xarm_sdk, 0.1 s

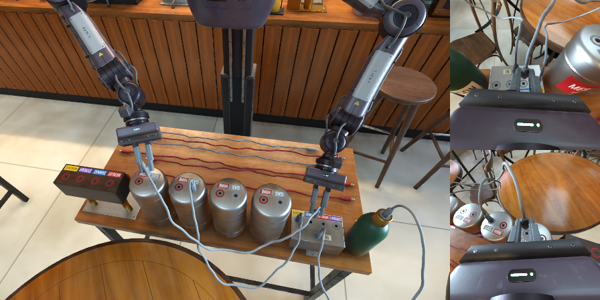R 609 -150 283, 74 34 -57, 41 -91 0, 15. L 589 342 148, 81 -11 -58, -14 -99 0, 15. Base. Camera 966 160 859, -61 -14 -78, -19 98 -3
right.set_servo_cartesian([609.0, -149.7, 283.2, -179.6, -55.0, 24.2])
right.set_gripper_position(119)
left.set_servo_cartesian([588.8, 341.6, 148.0, 179.9, -54.8, -7.9])
left.set_gripper_position(119)
base.move(0.0, 0.0, 0.0)

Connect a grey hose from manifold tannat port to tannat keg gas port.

right.set_servo_cartesian([608.6, -150.2, 273.6, -179.6, -55.0, 24.1])
right.set_gripper_position(3)
left.set_servo_cartesian([587.8, 342.0, 137.5, 179.9, -54.8, -7.9])
left.set_gripper_position(0)
